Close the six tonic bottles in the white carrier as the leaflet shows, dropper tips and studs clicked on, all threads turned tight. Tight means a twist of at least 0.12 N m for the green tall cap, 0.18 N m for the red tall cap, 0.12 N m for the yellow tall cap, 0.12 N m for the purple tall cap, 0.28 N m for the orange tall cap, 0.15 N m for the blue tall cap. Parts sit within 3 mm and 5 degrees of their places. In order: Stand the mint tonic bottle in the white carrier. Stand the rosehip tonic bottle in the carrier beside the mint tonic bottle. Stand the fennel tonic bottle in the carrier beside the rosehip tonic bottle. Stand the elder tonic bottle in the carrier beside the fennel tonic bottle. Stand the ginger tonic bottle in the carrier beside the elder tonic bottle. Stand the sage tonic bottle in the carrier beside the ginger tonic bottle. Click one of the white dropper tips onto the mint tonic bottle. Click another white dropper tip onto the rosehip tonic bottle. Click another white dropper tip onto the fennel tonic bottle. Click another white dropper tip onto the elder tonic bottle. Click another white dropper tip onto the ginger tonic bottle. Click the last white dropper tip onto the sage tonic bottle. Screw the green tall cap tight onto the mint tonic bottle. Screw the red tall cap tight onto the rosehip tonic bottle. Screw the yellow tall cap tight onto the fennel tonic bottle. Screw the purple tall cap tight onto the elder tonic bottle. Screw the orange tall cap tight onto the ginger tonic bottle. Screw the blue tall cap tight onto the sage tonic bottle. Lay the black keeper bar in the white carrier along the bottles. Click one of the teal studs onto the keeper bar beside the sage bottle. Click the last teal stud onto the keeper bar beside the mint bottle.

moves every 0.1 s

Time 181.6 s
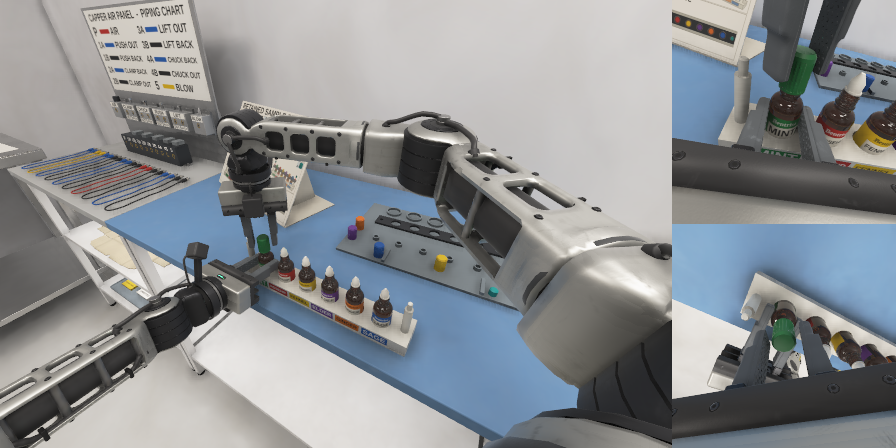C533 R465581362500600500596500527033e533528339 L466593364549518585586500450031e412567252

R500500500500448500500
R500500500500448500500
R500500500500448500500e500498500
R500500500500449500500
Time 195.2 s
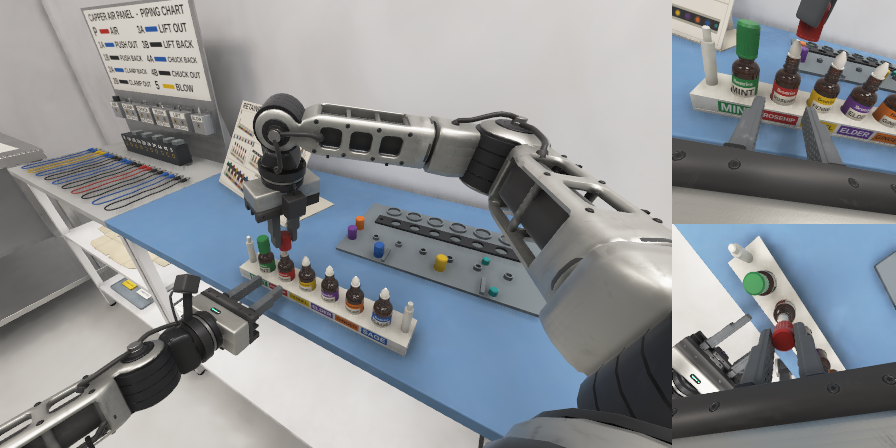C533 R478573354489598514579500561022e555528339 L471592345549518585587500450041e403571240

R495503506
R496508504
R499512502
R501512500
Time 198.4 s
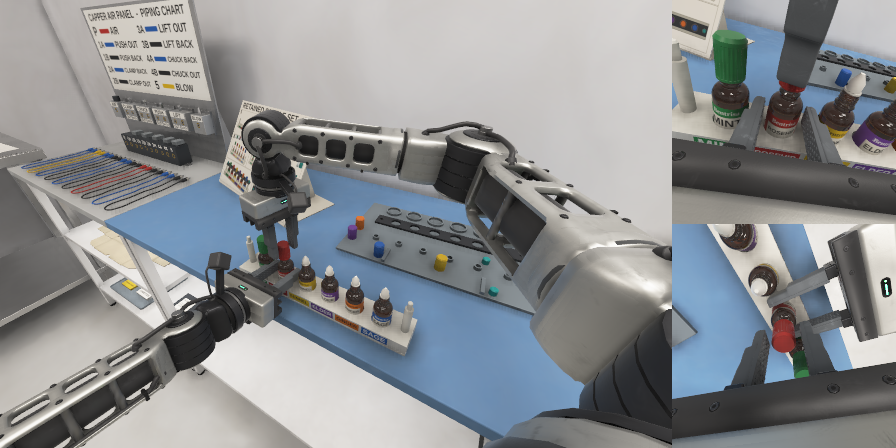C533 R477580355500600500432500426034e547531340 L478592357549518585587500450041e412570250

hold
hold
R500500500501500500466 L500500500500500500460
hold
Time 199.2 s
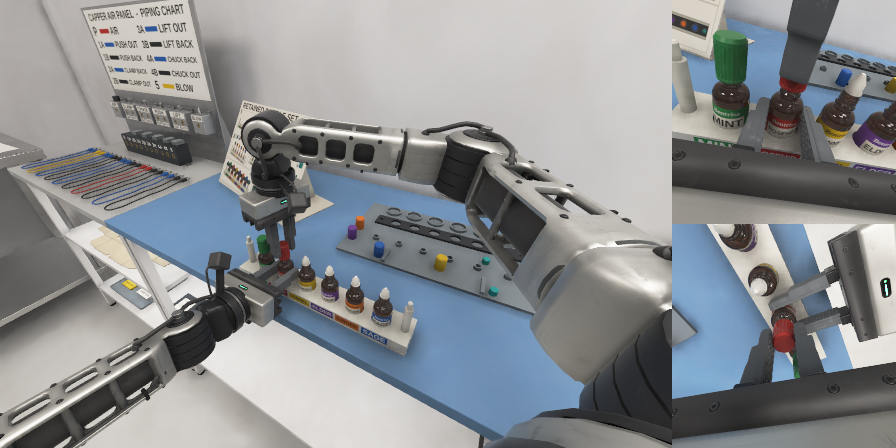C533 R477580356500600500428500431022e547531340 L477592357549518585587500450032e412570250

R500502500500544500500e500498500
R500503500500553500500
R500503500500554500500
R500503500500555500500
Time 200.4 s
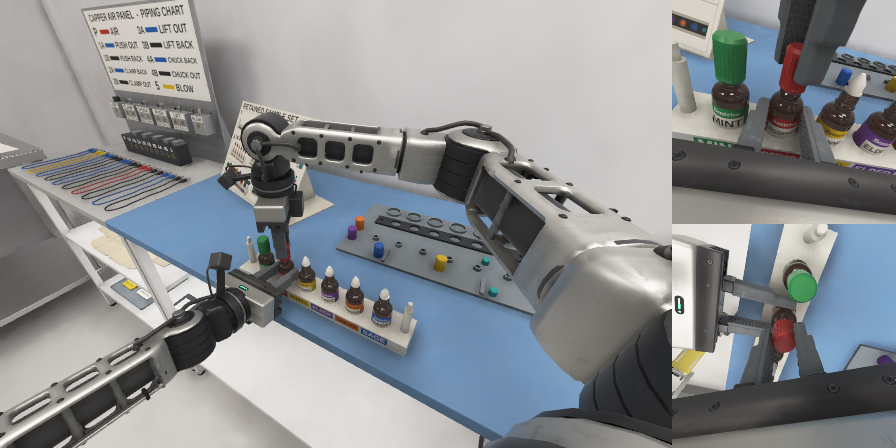C533 R476581356500600500510500600022e547531340 L478593357549518585587500450031e412569251

R500503500499554500500
R500503500500554500500
R500503500500555501500 L500500500501500499500
R500503500500555501500e501499500
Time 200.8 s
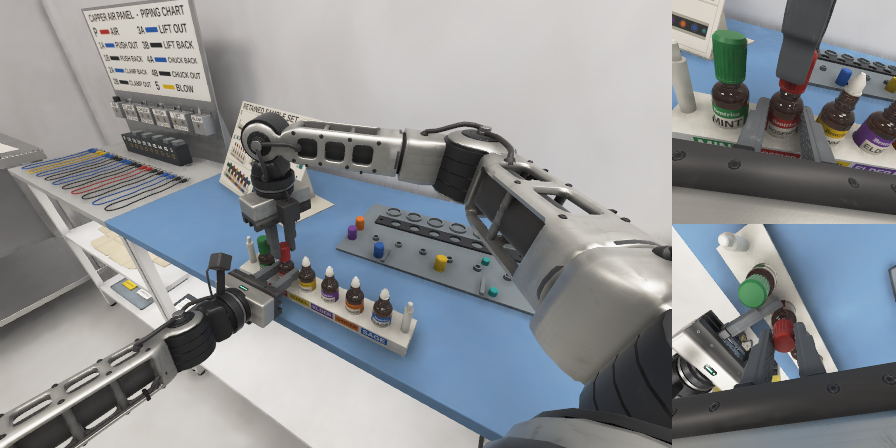C533 R477581356500600501579499561022e547531340 L478593357549518585587500450031e412570251

R500503500499555501500
R500503500499555501500
R500503500500555501500
R500503500500555500500
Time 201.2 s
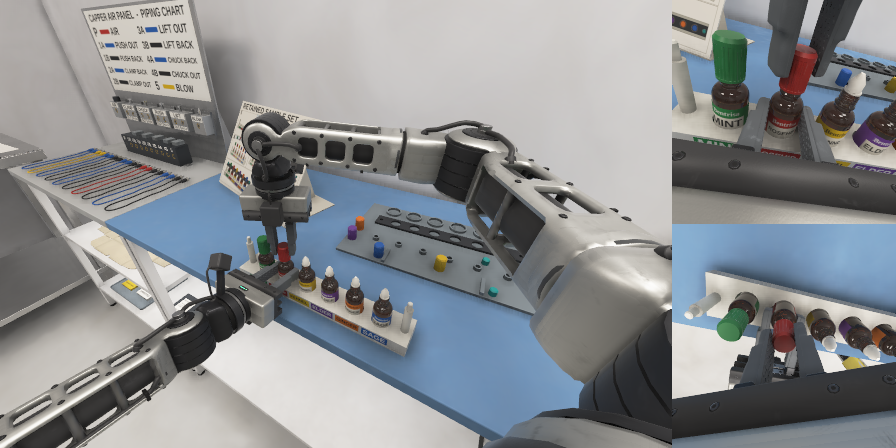C533 R477581356500600500599500483022e547531340 L478593357549518585587500450031e412570250

R500503500500555500500
R500503500500555501500
R500503500500554501500e501497500
R500503500500554500500
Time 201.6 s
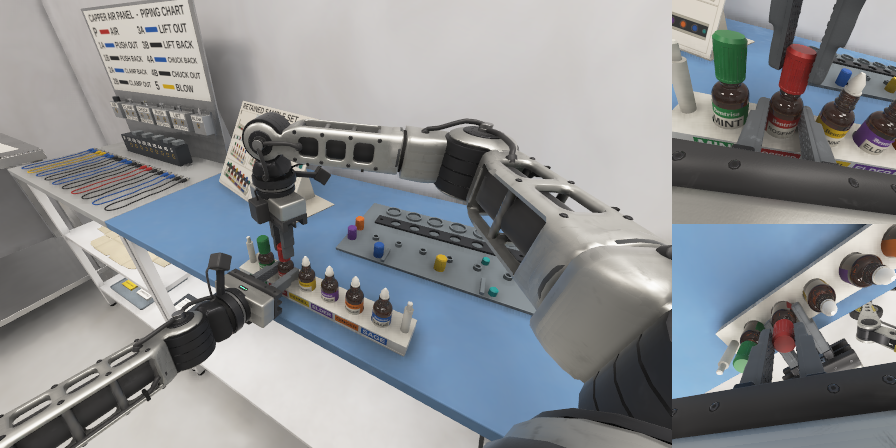C533 R477581356500600500555499416022e547530340 L477592357549518585587500450031e412570250

R500503500500551500500
R500502500501532500500
R500502500501512500500
hold
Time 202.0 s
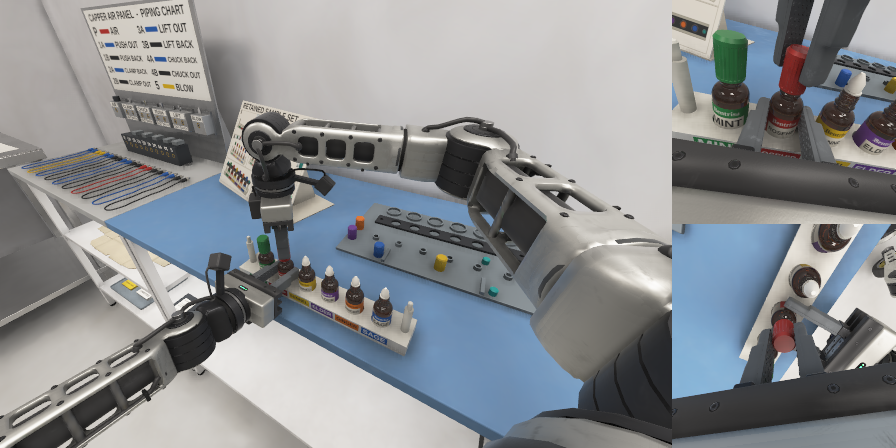C533 R477581356500600500518500402022e547530340 L478592357549517585587500450031e412570250

hold
R500502501500499500511
hold
hold
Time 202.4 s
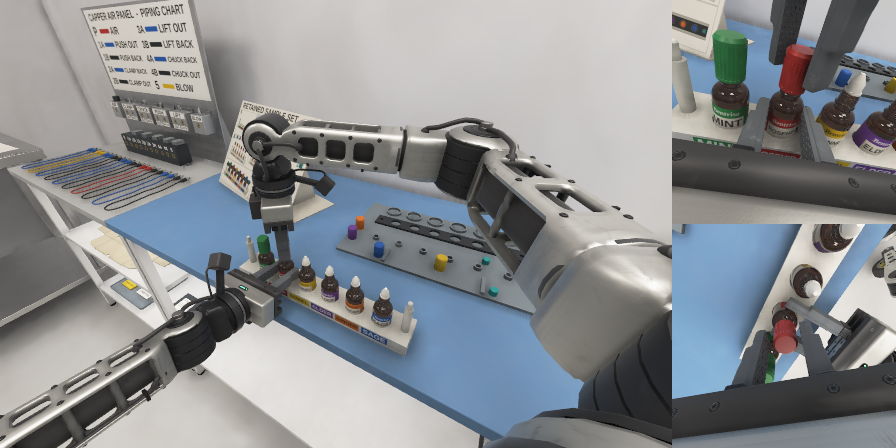C533 R477582356500600500519500402033e547530340 L478592357549517585587500450031e412570250

hold
R500500499500496500500
R499499499500478500500
R499498500500458500500
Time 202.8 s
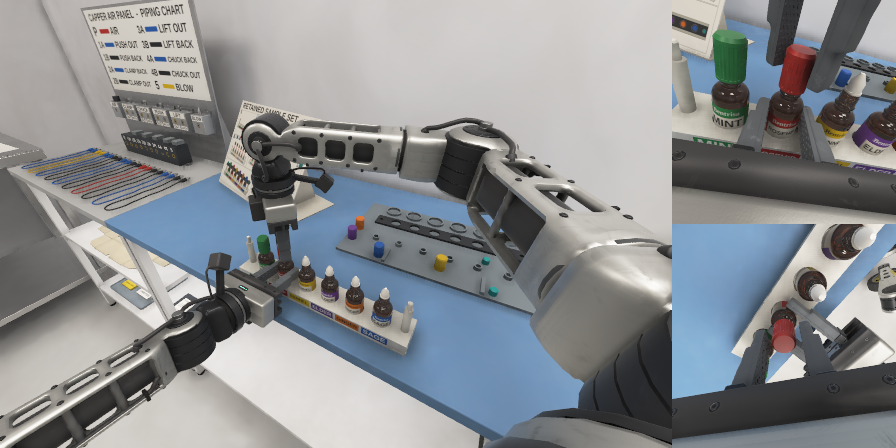C533 R477581356500600500540500409033e547530340 L478592357549517585587500450031e412570250

R500498500500449500500
R500500500500447500500
R500500500500447500500
R500500500500447500500
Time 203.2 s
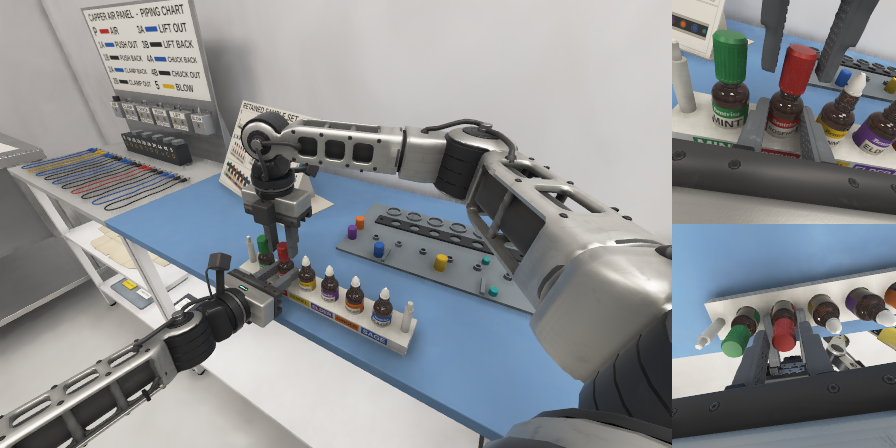C533 R477581356500600500593500464033e547531340 L478592357549517585587500450031e412570250

R500500500500447500500
R500500500500447500500
R500500500500447500500
R500500500500447500500
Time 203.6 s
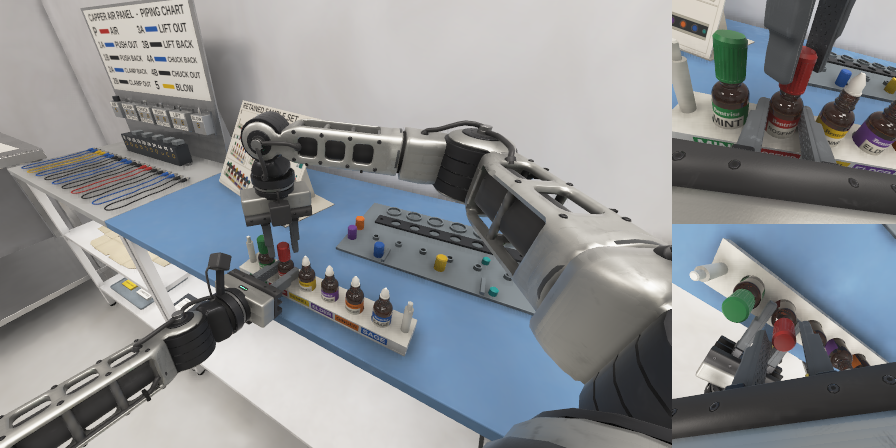C533 R477581356500600500591500542033e547531340 L478592357549517585587500450031e412570250

R500500500500447500500e500498500
R500500500500447500500
R500500500500447500500
R500500500500447500500
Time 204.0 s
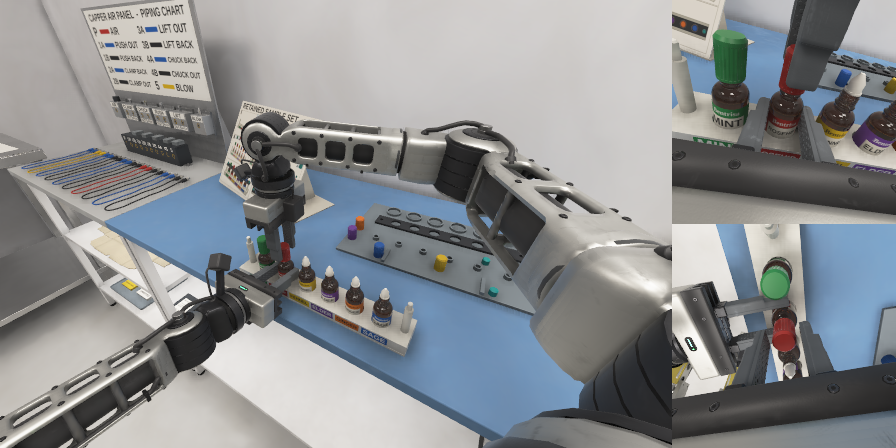C533 R477581356500600500533500594033e547531340 L478593357549517585587500450031e412571250

R500500500500447500500
R500500500499447500500
R500500500499447500500
R500500500500447500500
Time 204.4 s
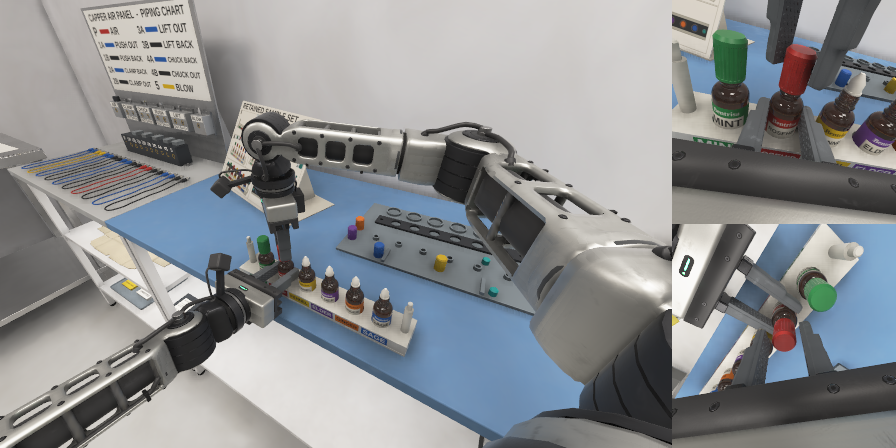C533 R477581356500600500456500590033e547532340 L478593357549517585587500450031e412570250

R500500500500447500500
R500500500500447500500e499497500
R500500500500447500500
R500500501500450500500
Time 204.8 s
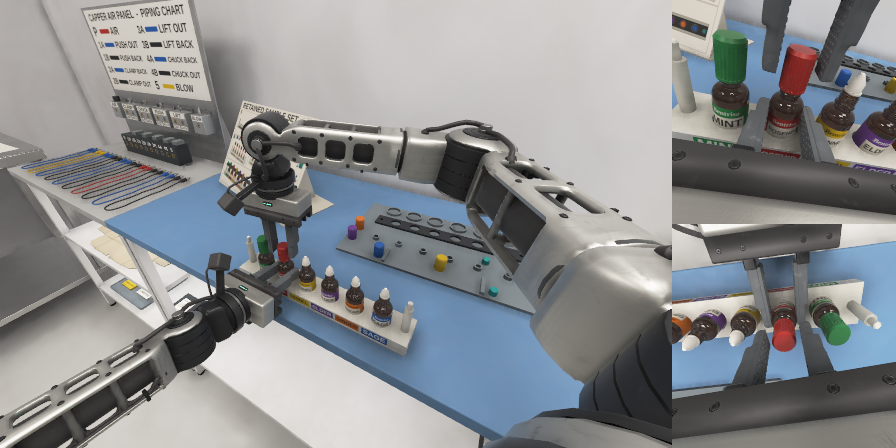C533 R477581356500600500405500531033e547531340 L478592357549517585587500450031e412570250

R500501501500469500500
R500500500500489500500
hold
R500500500
R500500500500501500492
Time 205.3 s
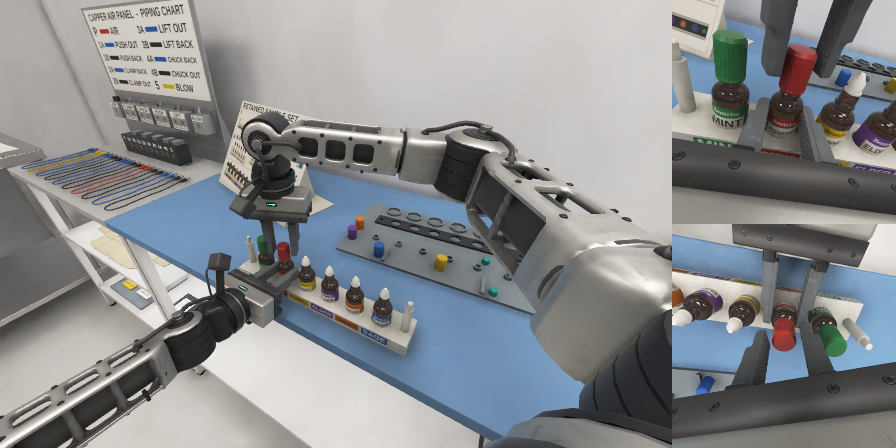C533 R477581356500600500401500513033e547531340 L478592357549517585587500450031e412570250

hold
R500500500500500500500
R500500500500500500492
hold
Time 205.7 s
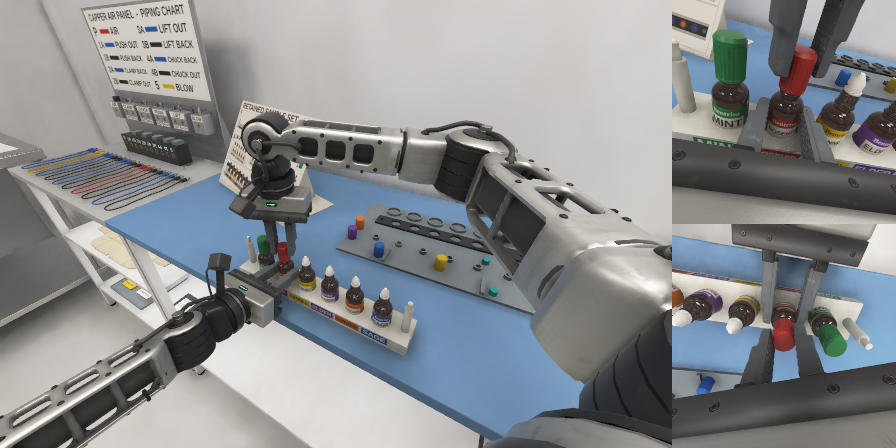C533 R477581356500600500401500514022e547531340 L478592357549517585587500450031e412570250

R500500500500500500492
R500501500500504500500
R500502500500523500500
R500503500500543500500
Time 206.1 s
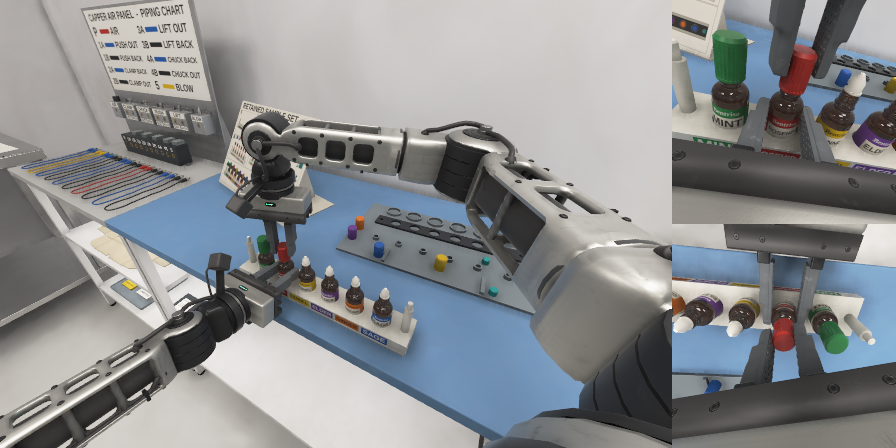C533 R477581356500600500404500528022e547531340 L478592357549517585587500450031e412570250

R500503500500553500500
R500503500500555500500
R500503500500555500500
R500503500500555500500e500499500
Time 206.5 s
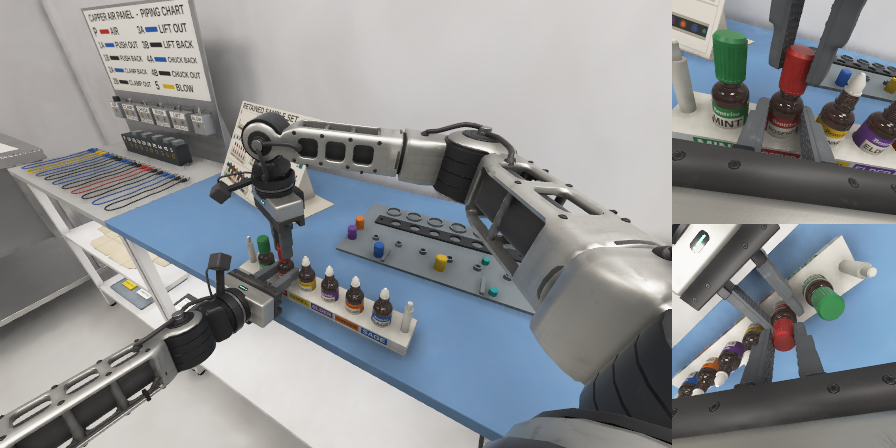C533 R477581356500600500453500588022e547532340 L478592357549517585587500450031e412570250

R500503500500556500500
R500503500500556500500
R500503500500556500500
R500503500500555500500
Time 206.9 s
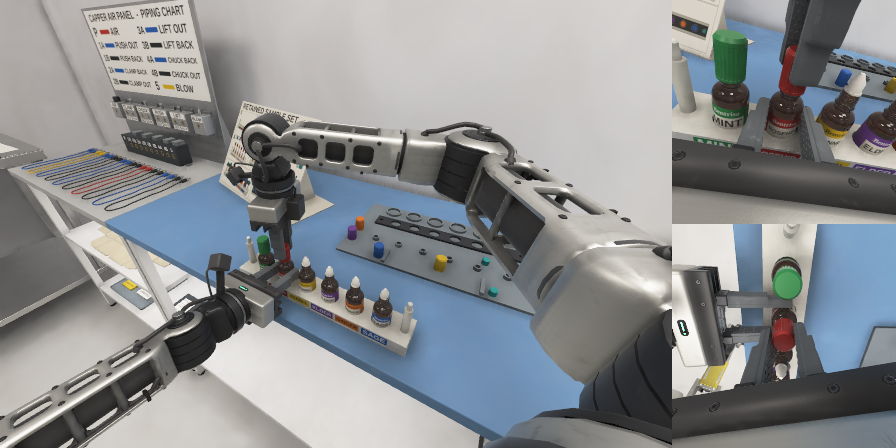C533 R477581356500600500534500594022e547532340 L478593357549517585587500450031e412570250

R500503500500555500500
R500503500500556500500e500499500
R500503500500556500500
R500503500500555500500
